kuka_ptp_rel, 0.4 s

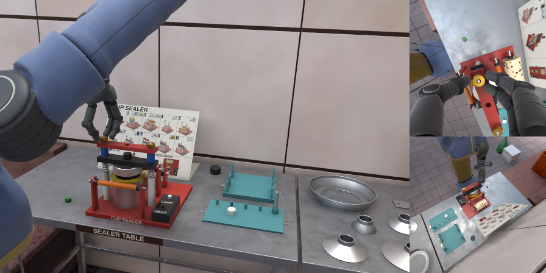R joints 134 30 -126 128 -58 23 -156, 597 -122 265, 0 0 -100, 93 -38 0, 30, tips 0 -27 177, 15 25 178, -15 26 178. Torso joints 611. Base. Camera -452 -700 659, 93 20 -32, 22 -97 4

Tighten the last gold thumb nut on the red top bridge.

PTP_REL {A1 -0.31, A2 -0.53, A3 -0.05, A4 0.15, A5 -0.18, A6 -0.66, A7 0.72}
GRIP(19.9)
SET_thumb({thumb_x 0.0, thumb_y 5.7, thumb_z 0.0})
SET_index({index_x 0.0, index_y -4.1, index_z 1.1})
SET_middle({middle_x 0.0, middle_y -6.3, middle_z 0.0})
